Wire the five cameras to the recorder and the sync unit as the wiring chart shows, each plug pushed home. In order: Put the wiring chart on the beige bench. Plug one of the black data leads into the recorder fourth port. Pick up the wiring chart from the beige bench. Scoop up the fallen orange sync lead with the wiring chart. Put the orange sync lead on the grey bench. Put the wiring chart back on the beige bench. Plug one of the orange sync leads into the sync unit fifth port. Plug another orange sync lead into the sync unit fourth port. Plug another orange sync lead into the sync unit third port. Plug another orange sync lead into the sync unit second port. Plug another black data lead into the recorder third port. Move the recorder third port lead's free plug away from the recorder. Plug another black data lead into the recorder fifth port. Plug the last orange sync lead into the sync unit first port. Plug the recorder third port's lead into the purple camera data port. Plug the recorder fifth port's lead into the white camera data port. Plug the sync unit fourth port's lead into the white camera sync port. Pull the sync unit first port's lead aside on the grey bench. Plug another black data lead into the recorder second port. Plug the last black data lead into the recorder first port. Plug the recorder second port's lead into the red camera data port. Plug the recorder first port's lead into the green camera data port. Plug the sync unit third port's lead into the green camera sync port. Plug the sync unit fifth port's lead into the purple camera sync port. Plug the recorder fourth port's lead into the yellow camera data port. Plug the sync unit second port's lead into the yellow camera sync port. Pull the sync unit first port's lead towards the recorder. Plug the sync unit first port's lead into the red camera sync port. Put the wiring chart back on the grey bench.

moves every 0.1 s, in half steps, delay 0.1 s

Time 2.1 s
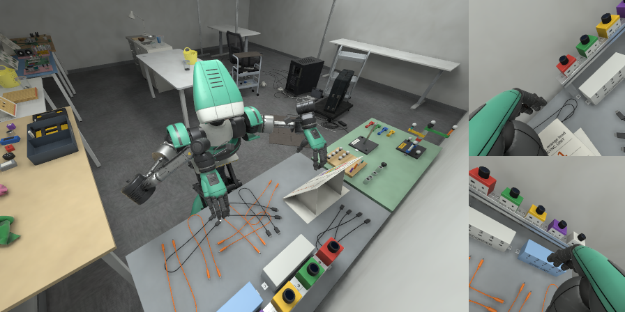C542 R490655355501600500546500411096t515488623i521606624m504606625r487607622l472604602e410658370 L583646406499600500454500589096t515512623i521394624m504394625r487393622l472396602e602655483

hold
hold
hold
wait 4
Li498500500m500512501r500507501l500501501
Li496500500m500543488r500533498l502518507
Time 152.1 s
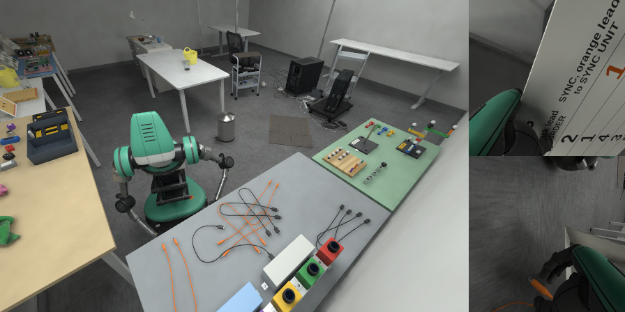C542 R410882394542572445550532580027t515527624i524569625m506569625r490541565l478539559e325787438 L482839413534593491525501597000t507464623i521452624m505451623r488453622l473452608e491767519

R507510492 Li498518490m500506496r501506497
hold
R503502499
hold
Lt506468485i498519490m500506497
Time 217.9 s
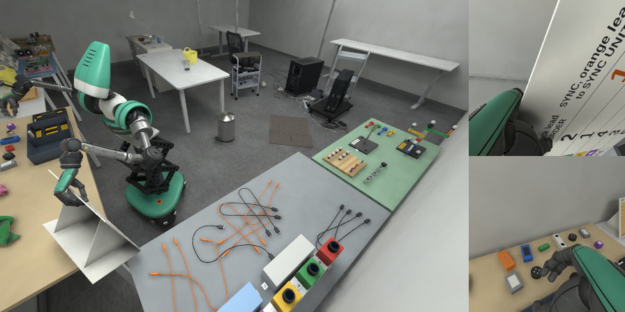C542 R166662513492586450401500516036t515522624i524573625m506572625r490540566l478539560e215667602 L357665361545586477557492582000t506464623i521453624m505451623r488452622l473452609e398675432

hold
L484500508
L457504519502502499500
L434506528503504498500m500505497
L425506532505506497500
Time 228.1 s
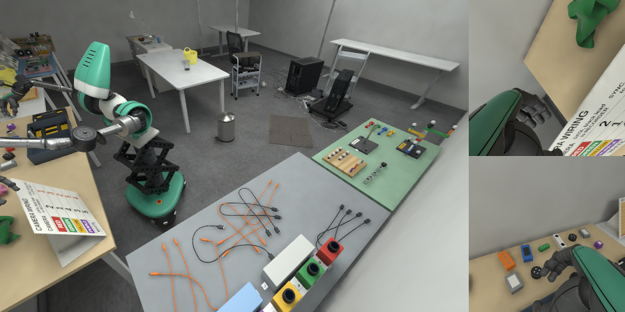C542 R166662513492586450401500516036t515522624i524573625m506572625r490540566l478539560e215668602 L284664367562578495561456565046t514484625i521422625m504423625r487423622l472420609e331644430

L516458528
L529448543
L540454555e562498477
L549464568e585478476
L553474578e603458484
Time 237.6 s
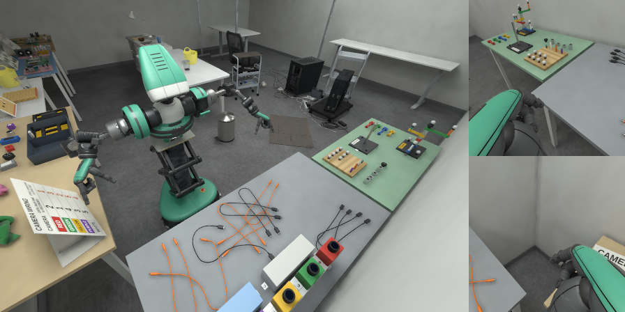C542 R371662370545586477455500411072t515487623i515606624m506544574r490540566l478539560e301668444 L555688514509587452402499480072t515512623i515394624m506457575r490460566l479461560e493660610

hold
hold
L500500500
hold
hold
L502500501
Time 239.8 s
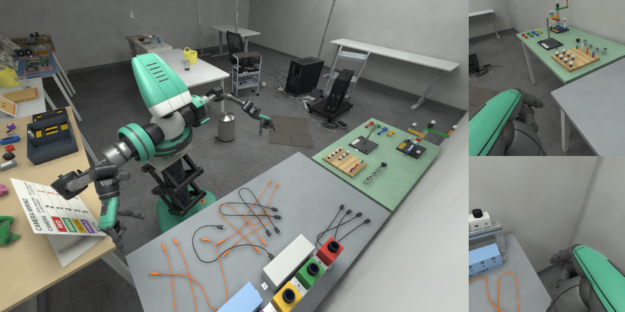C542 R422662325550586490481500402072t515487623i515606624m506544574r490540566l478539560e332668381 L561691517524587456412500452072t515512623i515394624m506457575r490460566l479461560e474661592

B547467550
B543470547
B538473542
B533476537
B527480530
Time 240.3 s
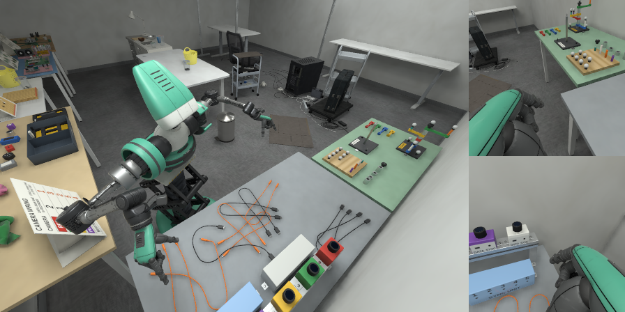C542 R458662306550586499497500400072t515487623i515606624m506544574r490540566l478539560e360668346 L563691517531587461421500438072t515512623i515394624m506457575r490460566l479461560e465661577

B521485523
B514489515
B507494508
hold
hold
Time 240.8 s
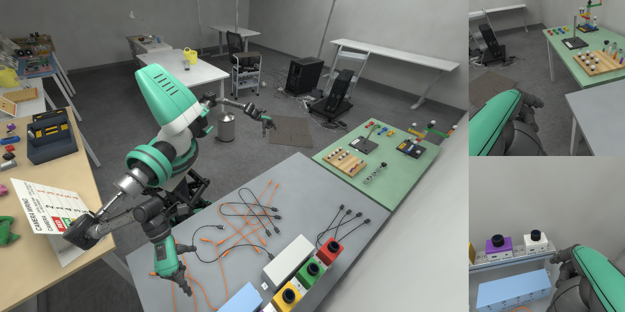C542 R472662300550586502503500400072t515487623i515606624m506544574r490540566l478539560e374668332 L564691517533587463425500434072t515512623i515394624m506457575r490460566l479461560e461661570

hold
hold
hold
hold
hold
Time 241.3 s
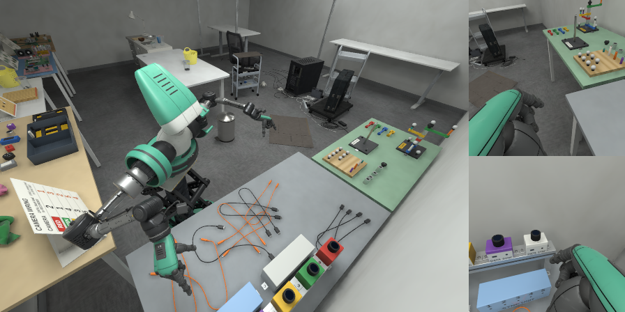C542 R471662300550586502503500400072t515487623i515606624m506544574r490540566l478539560e374668332 L564691518533587463425500434072t515512623i515394624m506457575r490460566l479461560e461661570

hold
hold
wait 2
R504500498
R508500494497502497500
R516502491491502495500
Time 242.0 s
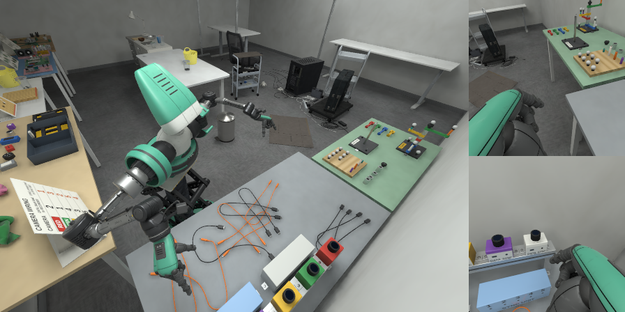C542 R471662300550586502503500400072t515487623i515606624m506544574r490540566l478539560e375667332 L564691518533587463425500434072t515512623i515394624m506457575r490460566l479461560e461661570

R524504485488502492500
R532506484485502491500
R540506481483500490500
R547508482477498488500
R555510486474496485500
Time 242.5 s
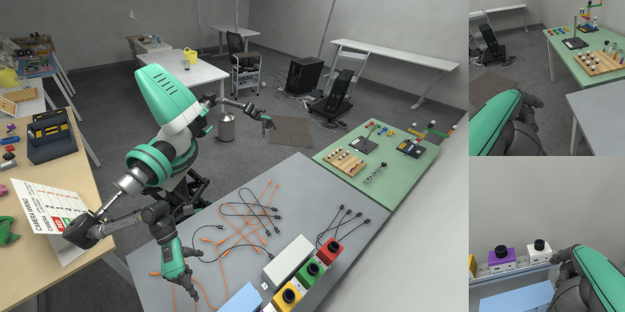C542 R478663297556583492502490401072t515487623i515606624m506544574r490540566l478539560e375667331 L564691518533587463425500434072t515512623i515394624m506457575r490460566l479461560e461661570

R560514492473492483500
R562516498471488482500
R558520504470482480500
R548526510468478481500
R531534513469476483500
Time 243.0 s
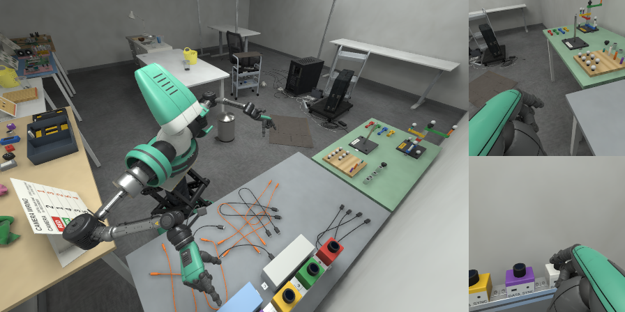C542 R493666294567571479507466406072t515487623i515606624m506544574r490540566l478539560e377666330 L564691518533587463425500434072t515512623i515394624m506457575r490460566l479461560e461661570

R513544514469472487500e466528523
R500556511469466494500e460532530
R498568505471462504500e462532529
R503578501476458510500e478526520
R508582499477454512500e488518512
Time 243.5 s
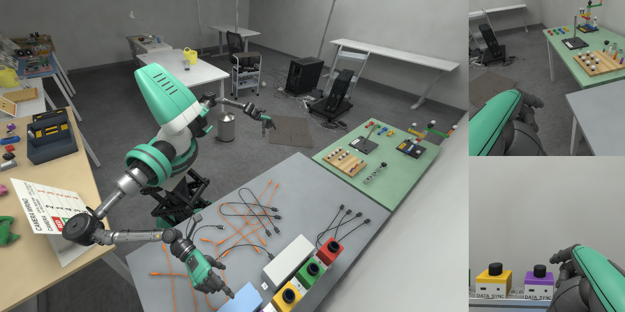C542 R498677297577561481526442423072t515487623i515606624m506544574r490540566l478539560e370672335 L564691518533587463425500434072t515512623i515394624m506457575r490460566l479461560e461661570

R507582497477454512500e498514505
R500576496474454506500e503514503
R492568497472456501500e503516503
R484564498470458495500e506512500
R476558499467460490500e506512500
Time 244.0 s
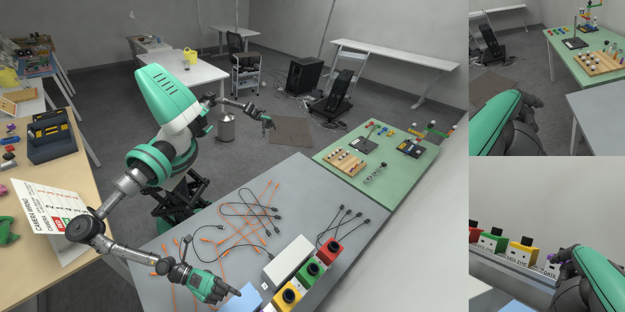C542 R499697297577564497556431453072t515487623i515606624m506544574r490540566l478539560e369676337 L564691518533587463425500434072t515512623i515394624m506457575r490460566l479461560e461661570

R471548504464462483500e506510500
R470542517461460480500e513508495
R476534536458456479500e521498487
R482524560456448477500e528488479
R484516581456440477500e536474472
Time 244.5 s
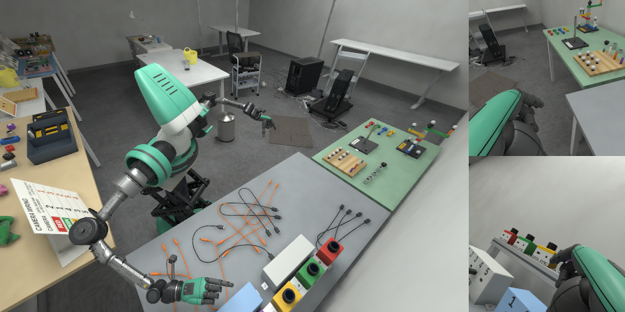C542 R492709301584554505554416498072t515487623i515606624m506544574r490540566l478539560e371678336 L564691518533587463425500434072t515512623i515394624m506457575r490460566l479461560e461661570

R476516593456434479500e540468470
R462516601457426486500e541458469
R445520610459412500500e549438466
R423528611462404523500e551420467
R408532591464406548500e550410470
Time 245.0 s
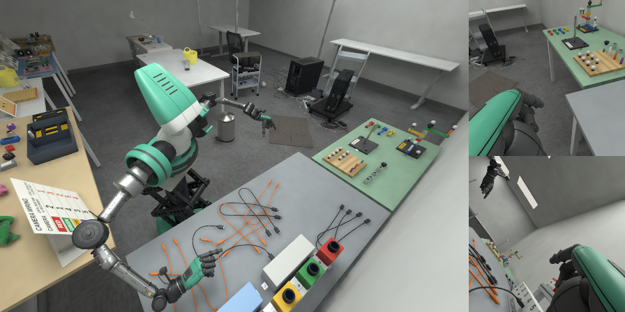C542 R485714325579549535525420555072t515487623i515606624m506544574r490540566l478539560e380670329 L564691518533587463425500434072t515512623i515394624m506457575r490460566l479461560e461661570

R398532561462420564500e542410482 Le499498498
R390526527459434567500
R386516498459446567500e530418498
R388506476458454565500e519430505
R396496464459462561500e517438508
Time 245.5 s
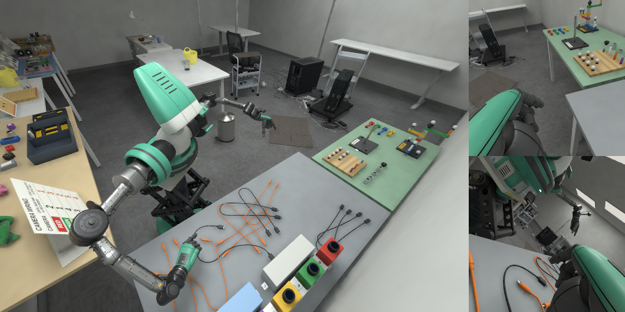C542 R457723338516587546509452587072t515487623i515606624m506544574r490540566l478539560e390648325 L564691518533587463425500434072t515512623i515394624m506457575r490460566l479461560e461661570

R405484456461470556500e515434511 Le497492499
R413478454463476551500e512444512
R424474454465482545500e510452513
R435474460468486537500e510458513
R448474465474490531500e505464513
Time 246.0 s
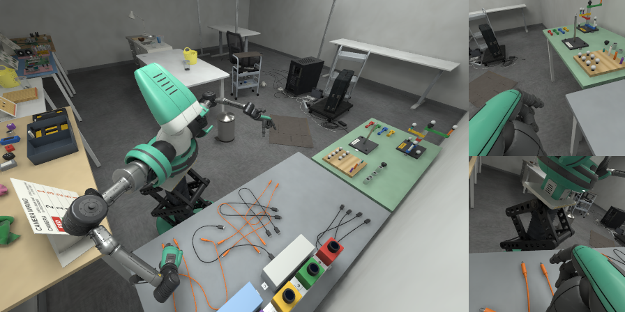C542 R432720326467593515501485599072t515487623i515606624m506544574r490540566l478539560e393634328 L564691518533587463425500434072t515512623i515394624m506457575r490460566l479461560e461661570

R462478473480492524500e504474509
R474484480487496516500e502486506
R485490491493498509500e502492504
R494496496
hold
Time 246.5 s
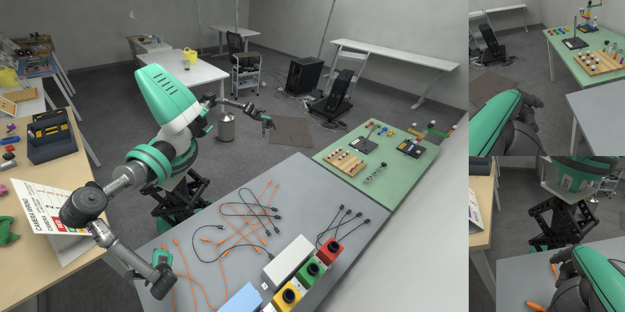C542 R423715319450587499497499600072t515487623i515606624m506544574r490540566l478539560e394628330 L564691518533587463425500434072t515512623i515394624m506457575r490460566l479461560e462662570

hold
R501506502t500501501i500494502
R501514502t500507502i500488502
R500518500t500512502i500484500
R500520500t500513501i500488497
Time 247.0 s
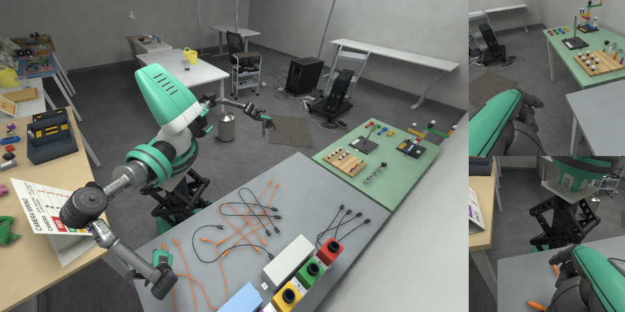C542 R423716319450586499497500600068t515489623i515600625m506544574r490540566l478539560e394629330 L564691518533587463425500434072t515512623i515394624m506457575r490460566l479461560e461662570

R500522500t500510500i500491490
R500524500i500490483
R500524500t500502497i501490486
R500526500t500506493i501490492
R500526500t501511485i502489498
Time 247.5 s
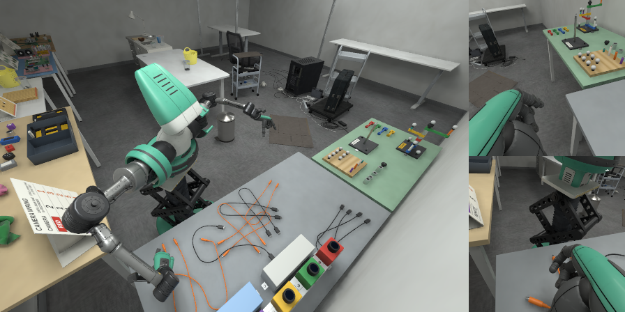C542 R423722319450586499497500600043t515503624i516579610m506544574r490540566l478539560e394633328 L564691518533587463425500434072t515512623i515394624m506457575r490460566l479461560e461662570

R500528500t501511484i501494499
R500528500t501510488i501495500
R500526500t501509495i500496500
R500524500497498499500t501510498
R500522500t500502499i500499499
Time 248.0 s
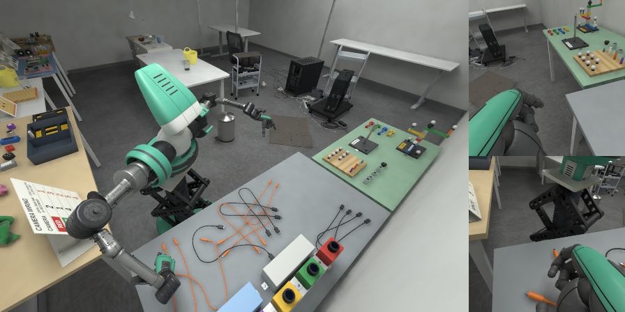C542 R423729319450586499497500600022t516519607i517568608m506544574r490540566l478539560e395638326 L564691518533587463425500434072t515512623i515394624m506457575r490460566l479461560e461662570

R500520500t500501499i501497499m500500498r500500498l500500498
R500518500i500499500m499500500r500501500l501500500
R500516500t501503500m500500501
R500514500t501504501i500501501m500500501r500500501l500500501
R500514500
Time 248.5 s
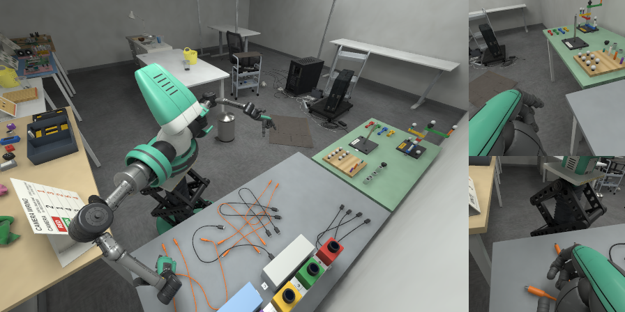C542 R423734319450587498496501600016t517524606i518565608m506543574r490541566l479539560e395642326 L564691518533587463425500434072t515512623i515394624m506457575r490460566l479461560e461662570

R500514500t499502499i500498499m500500499r500500499l500500499
R500514500t500502500i499500500m500501500r500500499l501500500
R500510500t500501500m500500501r499500500
R500506500i500501500m500500501r500500501
hold
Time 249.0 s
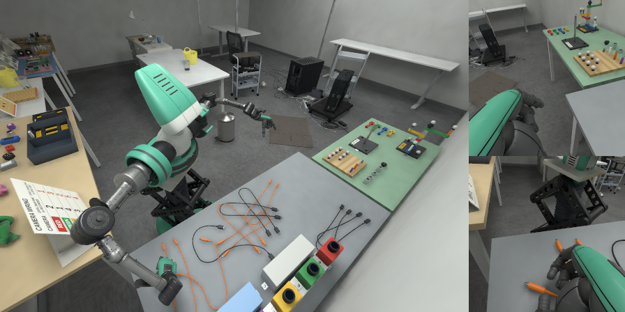C542 R423737319450586498496501600012t517528606i517566608m506544574r490540566l479539560e395645325 L564691518533587463425500434072t515512623i515394624m506457575r490460566l479461560e461662570

hold
hold
R498502501
R494504502
R493508503502502499500
R493508503
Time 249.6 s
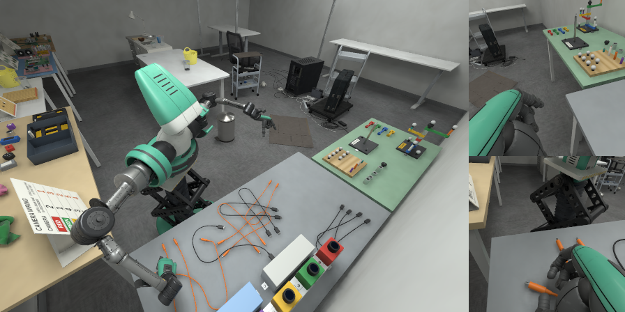C542 R422738319450587498496501600012t517528607i518566608m506543575r490540566l479539560e395645325 L564691518533587463425500434072t515512623i515394624m506457575r490460566l479461560e461662570

R492508501
R492508501
R490508502
R492508501500502500500
R494510500
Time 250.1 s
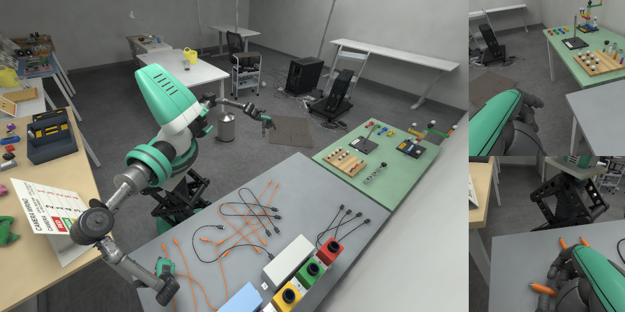C542 R420740320450587499497500600012t517528607i518566608m506543575r490540566l479539560e394646325 L564691518533587463425500434072t515512623i515394624m506457575r490460566l479461560e461662570

R494512502
R496512502
R498512501
R500512500
R500512500
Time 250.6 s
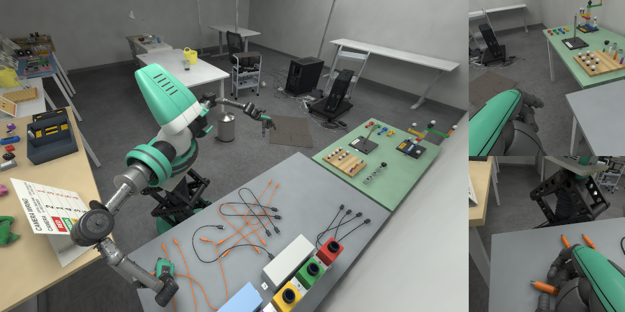C542 R419743320450587499498500600012t517528607i518566608m506543575r490540566l479539560e394648325 L564691518533587463425500434072t515512623i515394624m506457575r490460566l479461560e461662570

R500510500
R498512501
R500512500
R500498500
Rl499500500
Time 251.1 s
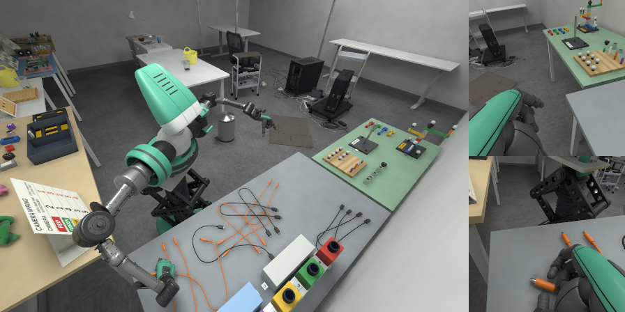C542 R419745320450587499498500600012t519528606i518566607m506543575r490540566l479539560e394650324 L564691518533587463425500434072t515512623i515394624m506457575r490460566l479461560e461662570

Rt498500500
hold
R498500501
Rl501500500
Rt500503500i500497500
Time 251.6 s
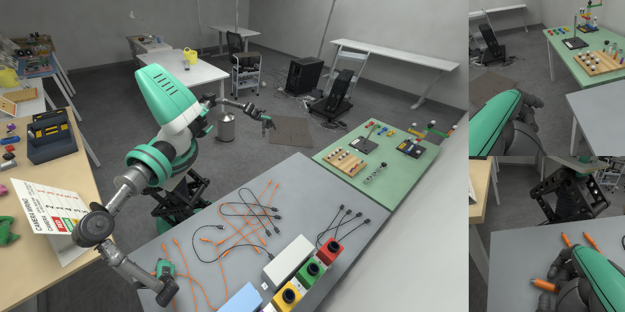C542 R419745320450587499498500600012t517528606i518566607m506543575r490540566l478539560e393650325 L564691518533587463425500434072t515512623i515394624m506457575r490460566l479461560e462662570

Rt500505500i500495500
hold
Rt500503500i500495500
Ri500495500
Rt500501500i500495500
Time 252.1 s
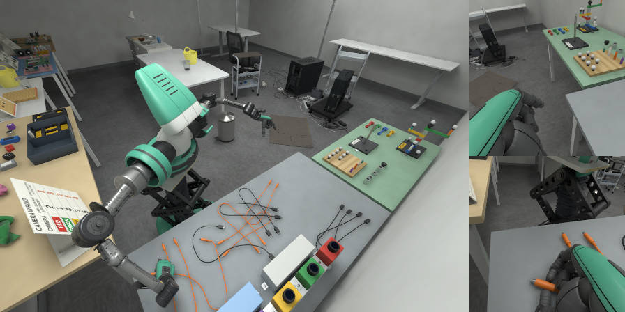C542 R419745320450587499498500600004t517533606i518561608m506543575r490540566l479539560e393650325 L564691518533587463425500434072t515512623i515394624m506457575r490460566l479461560e461662570

Rt500502500i500495500
Rt500503500i501495500
Rt500501500i500499500
R500502500t501502499i501497498m500500499r500500499l500500499
Rt501505497i501494496m500500497r500500497l500500497
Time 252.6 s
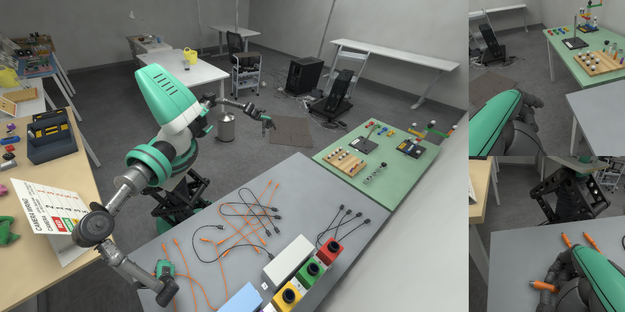C542 R419745320450587499498500600001t517534606i519556608m506543575r490540566l479539560e393650325 L564691518533587463425500434072t515512623i515394624m506457575r490460566l479461560e461662570

Rt501507497i502492496
Ri501493497m500500497r500500497l501500497
Rt500505498i500495498m500500497r500500497l501501497
Rt500506498i500494497m500500497r500500497
R498502501t500507497m500500497r500500497l500500498
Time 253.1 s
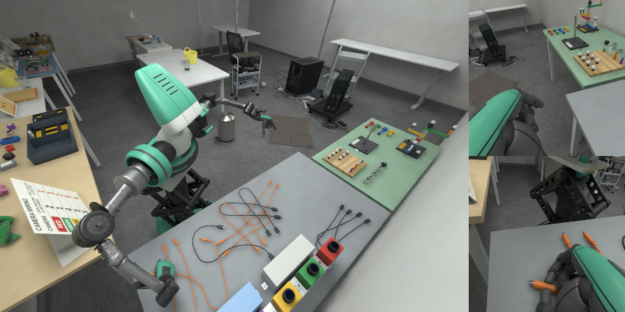C542 R419745320450587499498500600000t518535606i519555608m506544570r490540562l479540556e393650325 L564691518533587463425500434072t515512623i515394624m506457575r490460566l479461560e461662570

Ri501493497m500500497r500500497l500500498
Rm500500497l500500498
Rm500500497r500501497l500501498
Rm500500497l500501498
hold
Rm500501498r499501499l500501499
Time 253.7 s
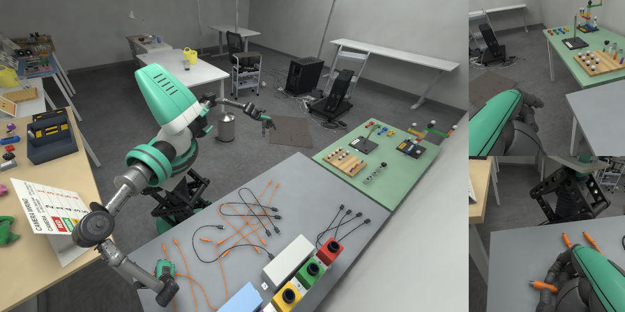C542 R419745320450587499498500600000t518535606i519555608m506544564r491541557l479541552e393650325 L564691518533587463425500434072t515512623i515394624m506457575r490460566l479461560e461662570

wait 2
R500496500t501509496i502492496r500502499
R499492498t501510495i502491495
R499486498t501509496i502492495
R498480501500498500500t500506497i500494496
R501468502500490500500t500505498i499495497
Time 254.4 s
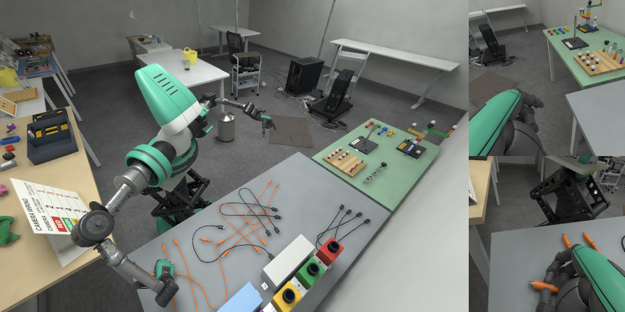C542 R419744320450587499498500600000t518535606i520555608m506545563r490543556l478541551e393649325 L564691518533587463425500434072t515512623i515394624m506457575r490460566l479461560e462662570

R503460501500482500500i500495497
R504458500502472499500
R506462500502466499500
R508468499501462497500
R511472500501460497500
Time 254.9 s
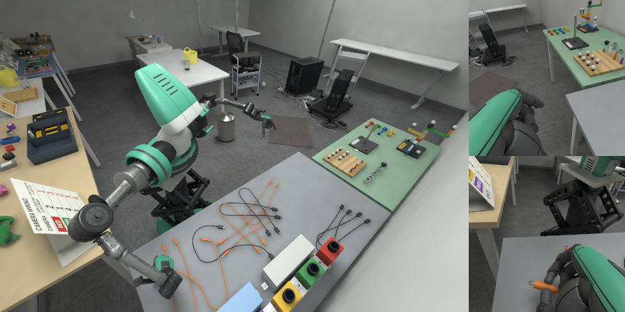C542 R420735320452587491480499598000t517535606i519555608m506545563r490543556l478541551e395641326 L564691518533587463425500434072t515512623i515394624m506457575r490460566l479461560e461662570

R514476498502460499500
R516478496500462500500
R516482496502462499500
R517484495501462497500
R519486494501462497500
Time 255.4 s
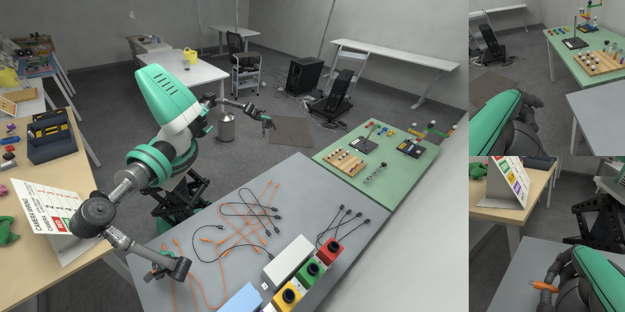C542 R424729319459588476449499586000t517535606i519555608m506545563r490543556l478541551e399636327 L564691518533587463425500434072t515512623i515394624m506457575r490460566l479461560e462662570

R523488492501460497500
R523492492502460499500
R524494490502460499500
R525496487502462499500
R527498486502462499500
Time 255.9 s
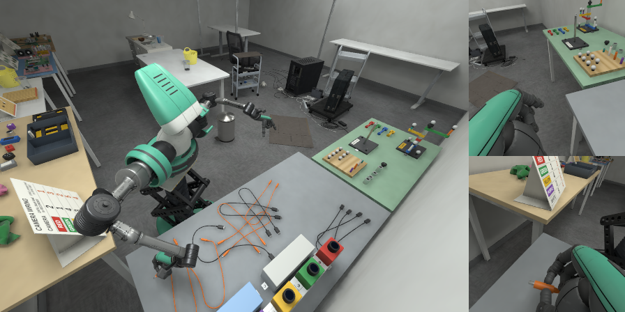C542 R430727316470589465423499564000t517535606i519555608m506545563r490543556l478541551e403633327 L564691518533587463425500434072t515512623i515394624m506457575r490460566l479461560e462662570

R527500486502462499500
R529502486501460497500
R531504485501460497500
R530504483502460499500
R530506483502462499500
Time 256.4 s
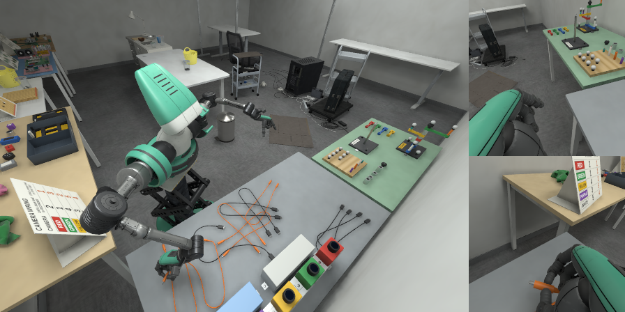C542 R437727312485590459406500534000t517535606i519555608m506545563r490543556l478541551e409630328 L564691518533587463425500434072t515512623i515394624m506457575r490460566l479461560e462662570

R531506480502462499500
R531508480502460499500
R532508478502460499500
R534508477502460499500
R533510475502462499500t502505498
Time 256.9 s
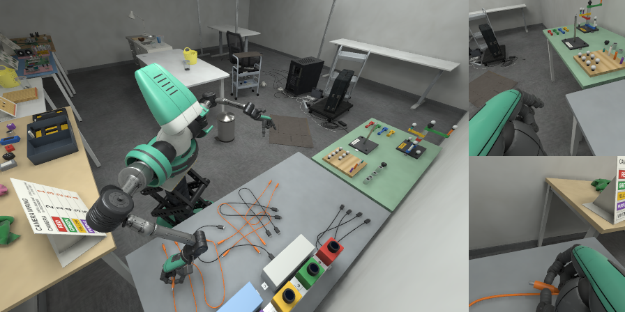C542 R446729307499590457400499501000t517535606i519555608m506545563r490543556l478541551e413629328 L564691518533587463425500434072t515512623i515394624m506457575r490460566l479461560e462662570

R533510475502460499500t502506497
R532510473502460499500t502507497i501494497
R531510472503460501500t501508496i501493496
R531510470503462501500t501509496i501492496
R534510468502462499500t501510495i502491495
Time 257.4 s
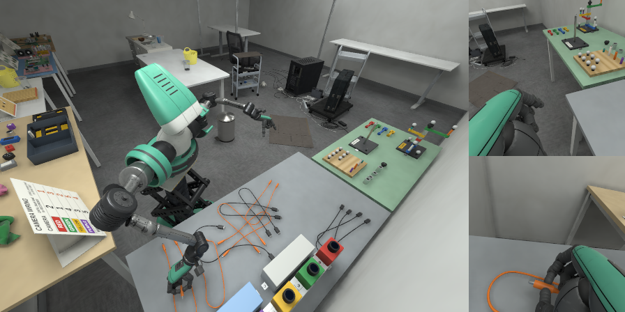C542 R454732301513591461405499467000t518535606i519555608m506545563r490543556l478541551e416629329 L564691518533587463425500434072t515512623i515394624m506457575r490460566l479461560e461662570

R535510465502466499500i502490494
R536510463500478500500
R535508464500490500500
R522504475t501509496i501492495
R509500490t501508496
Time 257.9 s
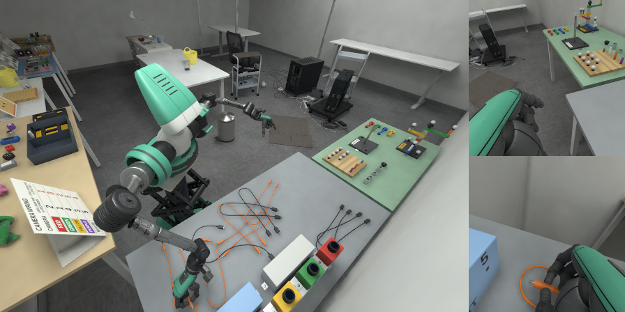C542 R463735292521592466416499446000t518535606i519555608m506545563r490543556l478541551e419630329 L564691518533587463425500434072t515512623i515394624m506457575r490460566l479461560e461662570

Rt501504498i501496498m500501499
hold
Ri501495497
R508498492t500507497i501494496m500500501
R520494476497500499500i501493496
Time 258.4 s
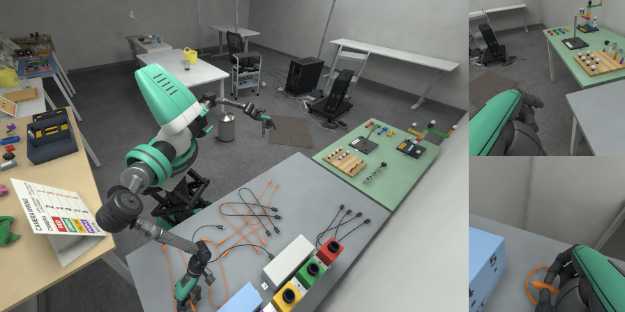C542 R465735291521592466416500446001t519535606i519555608m506546562r490543556l478541551e419631329 L564691518533587463425500434072t515512623i515394624m506457575r490460566l479461560e461662570

R531492465t500508496
R533492464497500497500t501508496
R526492469
R518494477
R511498485
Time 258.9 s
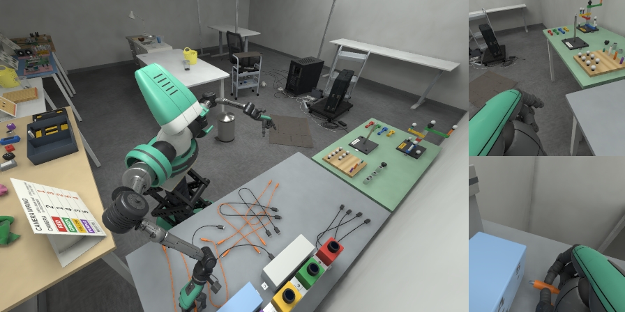C542 R471733284522591465416500446000t518535606i519555608m506545563r490543556l478541551e423632329 L564691518533587463425500434072t515512623i515394624m506457575r490460566l479461560e461662570

hold
hold
hold
R499500498
R501498497497500499500
R503498497
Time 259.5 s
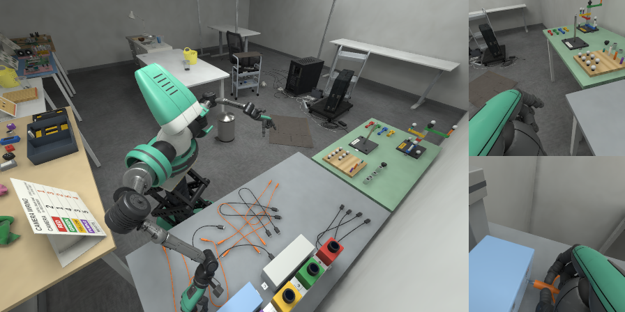C542 R472733282522591465416500446000t518535606i519555608m506545563r490543556l478541551e425633329 L564691518533587463425500434072t515512623i515394624m506457575r490460566l479461560e461662570

R503500497
R502500495
R502500495
R504498494
hold
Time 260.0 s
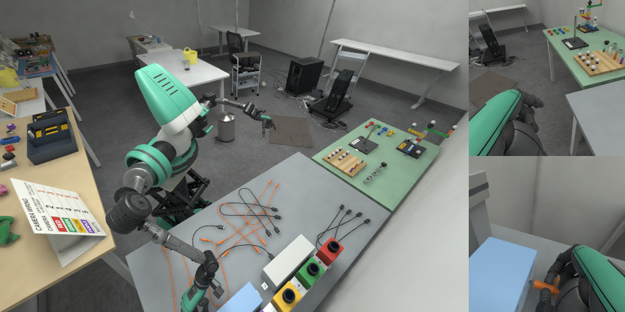C542 R473733281522590464416500446000t518535606i519555608m506545563r490543556l478541551e425633329 L564691518533587463425500434072t515512623i515394624m506457575r490460566l479461560e461662570

R503498497t501509496i502492495
Rt501510495i502490494
Rt501512494i502489493
Rt502513493i502487492
Rt503515492i503486491
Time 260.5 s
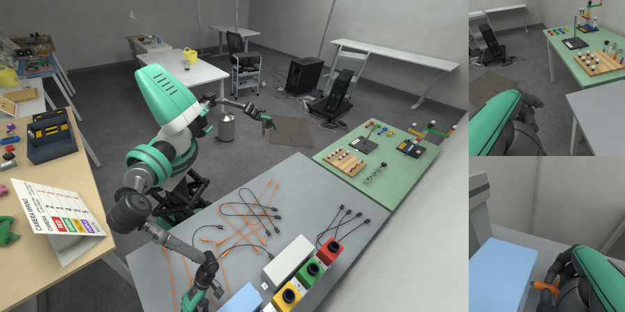C542 R473733280522590464416499447000t517535606i519555608m506545563r490543556l478541551e425633329 L564691518533587463425500434072t515512623i515394624m506457575r490460566l479461560e461662570

Rt503521487i503480485
R504500498t503522486i504479484
R503500497t504522486
R506500493
R509500492
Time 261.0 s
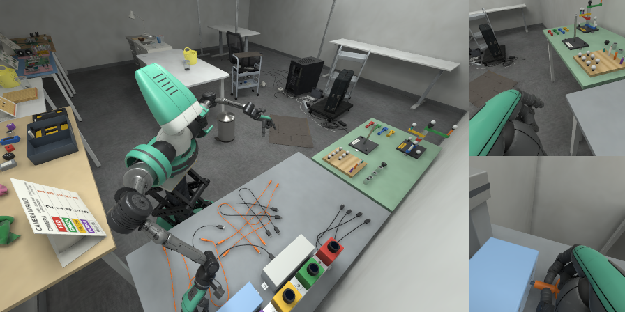C542 R473733280523590464416500446000t517536606i519555609m506545563r490543556l478541551e426633329 L564691518533587463425500434072t515512623i515394624m506457575r490460566l479461560e461662570

R511500489
R512500488
R514500487
R515500485
R517500484
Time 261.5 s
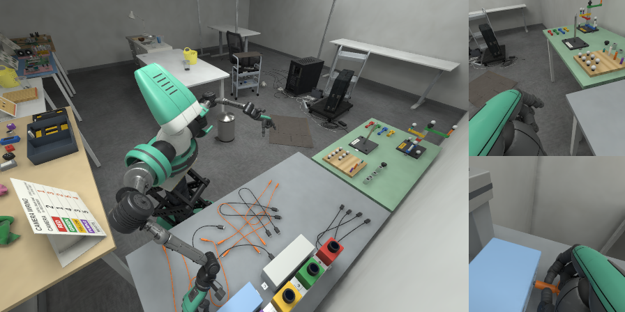C542 R474733280522591464415499447000t516536606i519556609m506545563r490543556l478541551e427634329 L564691518533587463425500434072t515512623i515394624m506457575r490460566l479461560e462662570

R517500484
hold
hold
hold
R512496493t502511494i502488493
R511496495t501500500i500499500
